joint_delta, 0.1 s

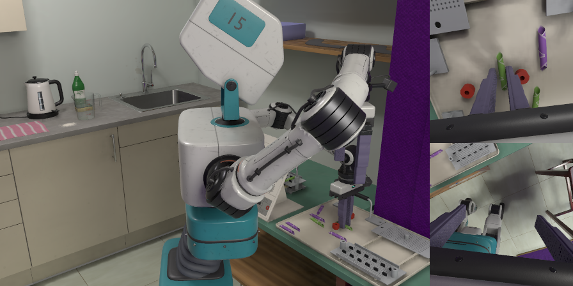R joints 145 36 -105 104 -44 98 -115, 342 -147 406, 0 0 -100, 0 -100 0, 128. L joints 83 43 -102 90 -95 73 -10, 494 238 20, 0 0 -100, -85 -53 0, 18. Torso joints 375. Base. Camera -27 -1095 821, 5 94 -34, 100 -6 -2

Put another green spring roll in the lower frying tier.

L500499500501500500501496 B500500500
